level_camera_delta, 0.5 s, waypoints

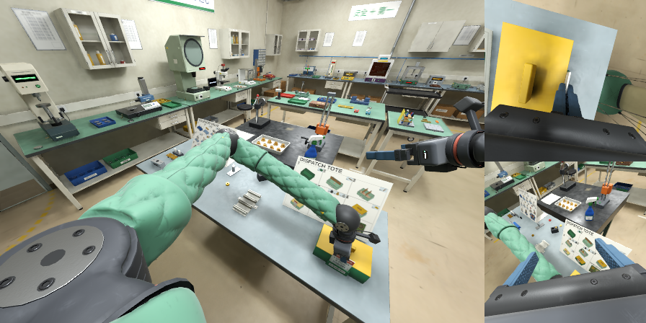R 399 232 374, -19 54 82, 97 -4 25, 110. L 387 664 296, 24 95 -18, -59 0 -81, 2. Base. Camera 758, 0 57 82, 100 1 0

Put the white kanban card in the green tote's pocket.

R500500500500500500500 L501499500500500500515 B500500500
